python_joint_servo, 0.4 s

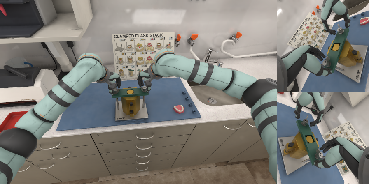R joints 65 54 -55 103 80 -80 62, 536 -142 174, 0 0 -100, 92 38 0, 39, tips 13 14 104, 18 65 105, 4 65 105. L joints 60 19 -36 87 70 -98 51, 547 -7 174, 1 -1 -100, -83 56 -1, 39, tips 12 -13 105, 18 -65 106, 3 -65 105. Torso joints 337. Camera 98 -18 581, 70 -15 -69, -20 -98 1
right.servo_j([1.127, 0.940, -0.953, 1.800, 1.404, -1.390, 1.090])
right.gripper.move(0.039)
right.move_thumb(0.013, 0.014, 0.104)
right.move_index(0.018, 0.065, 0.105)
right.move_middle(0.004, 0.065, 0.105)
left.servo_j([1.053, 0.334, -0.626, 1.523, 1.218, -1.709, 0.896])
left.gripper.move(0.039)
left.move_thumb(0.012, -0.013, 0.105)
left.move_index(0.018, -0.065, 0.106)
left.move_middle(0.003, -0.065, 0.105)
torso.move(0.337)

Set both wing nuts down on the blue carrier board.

right.gripper.move(0.009)
right.move_thumb(0.013, 0.030, 0.105)
right.move_index(0.018, 0.053, 0.105)
right.move_middle(0.004, 0.052, 0.106)
left.gripper.move(0.000)
left.move_thumb(0.012, -0.030, 0.105)
left.move_index(0.018, -0.051, 0.106)
left.move_middle(0.004, -0.052, 0.105)
